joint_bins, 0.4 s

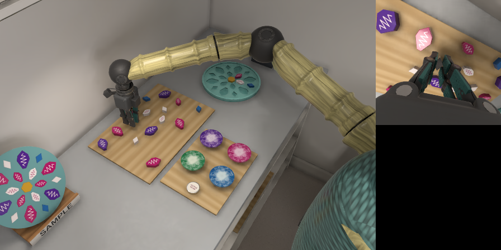R joints 103 15 66 67 110 77 33, 911 3 859, -1 0 -100, 25 -97 0, 14. Torso joints 541. Base. Camera 142 542 1823, 45 -51 -74, -75 -66 0

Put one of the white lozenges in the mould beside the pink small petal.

130 130 129 130 128 130 122 0 128 128 128 128
